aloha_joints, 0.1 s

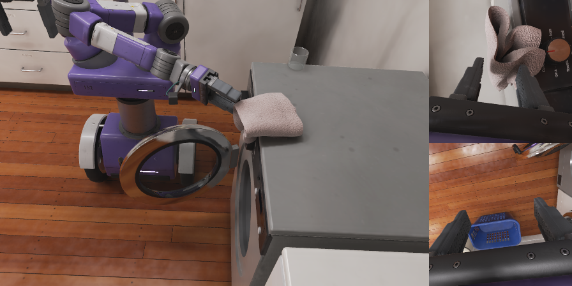R joints -31 17 -2 78 -17 95 28, 402 -88 1039, 0 0 -100, 0 100 0, 94. L joints -60 90 -96 136 16 -19 135, 440 392 891, 51 85 -12, -30 4 -95, 49. Torso joints 21. Camera 1048 329 1383, -68 2 -73, -2 100 5
[-1.042, 1.563, -1.672, 2.377, 0.287, -0.328, 2.349, 0.52, -0.536, 0.289, -0.044, 1.358, -0.296, 1.662, 0.492, 1.00, 0.021]

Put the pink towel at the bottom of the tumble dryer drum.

[-1.098, 1.596, -1.689, 2.374, 0.228, -0.226, 2.265, 0.61, -0.536, 0.289, -0.044, 1.357, -0.296, 1.662, 0.492, 1.00, 0.021]
